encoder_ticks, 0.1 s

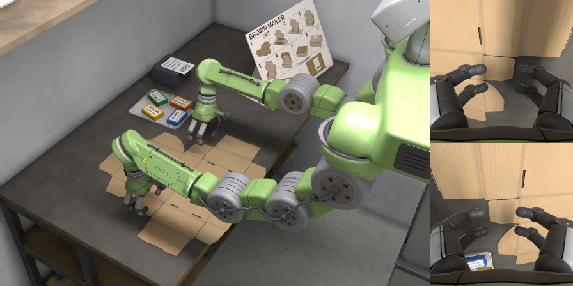R joints 1 30 46 15 46 -111 -56, 643 -167 42, 0 17 -99, -1 99 17, 45, tips 18 -31 131, 18 31 130, -18 31 130, -18 -31 130. L joints 0 35 18 49 55 -126 -43, 642 155 42, 0 -18 -98, -1 98 -18, 46, tips 18 31 130, 18 -31 130, -18 -31 130, -18 31 130. Torso joints 690. Base. Camera -61 969 1202, 38 -65 -66, -86 -50 0
2063,2385,2572,2221,2571,784,1415,45,18,-31,131,18,31,130,-18,31,130,-18,-31,130,2050,2447,2248,2606,2675,609,1560,46,18,31,130,18,-31,130,-18,-31,130,-18,31,130,690,0,0,2048

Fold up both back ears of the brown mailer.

2062,2397,2533,2225,2555,817,1397,45,18,-31,131,18,30,130,-18,30,130,-18,-31,130,2049,2457,2221,2597,2649,651,1532,46,18,31,130,18,-31,130,-18,-31,130,-18,31,130,690,0,0,2048
